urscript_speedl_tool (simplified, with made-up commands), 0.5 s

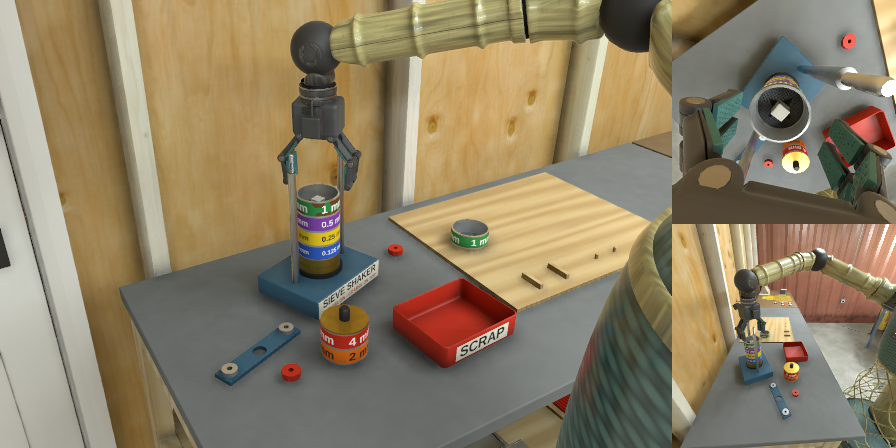R -31 487 1068, 1 100 0, 97 -1 -26, 98. Camera 718, 0 48 88, 100 0 0

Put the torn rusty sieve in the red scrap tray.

speedl(in_tool([0.000, -0.009, 0.007, 0.00, 0.00, 0.00]), a=5)
rq_move(32)
